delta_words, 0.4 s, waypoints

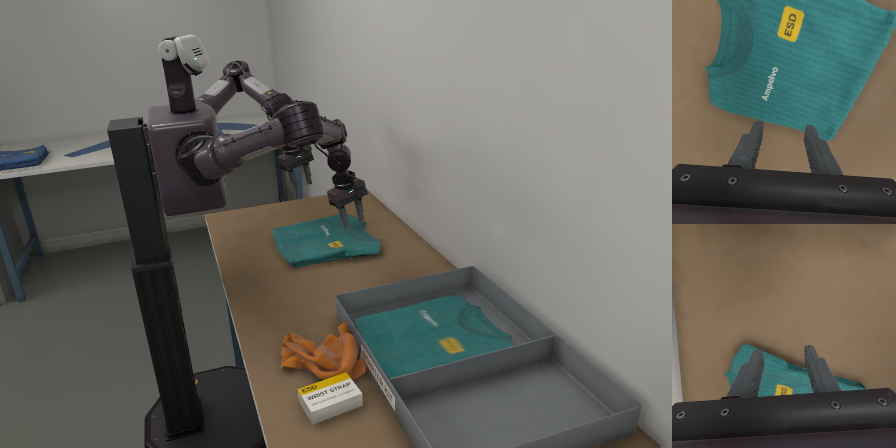R 21 660 1516, 16 99 5, -82 17 -54, 45. L -150 632 1801, 16 99 6, -82 16 -55, 45. Base. Camera 1645, -2 40 92, 100 5 0

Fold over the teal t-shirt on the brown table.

R right 23 down 22 away 30 tipnear 4 ccw 24 tipright 1 L left 13 away 9 tipnear 4 ccw 24 tipright 2 B500500500
